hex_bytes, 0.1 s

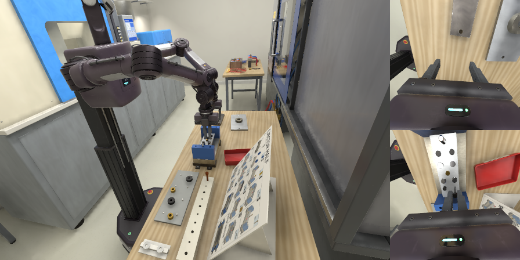R 14 483 790, -1 100 -5, 97 0 -25, 10. L 68 534 1098, 0 100 0, 97 0 -24, 72. Base. Camera 624, -5 49 87, 99 10 0

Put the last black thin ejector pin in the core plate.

80480288C800800800FF180080080080080080058B800800800
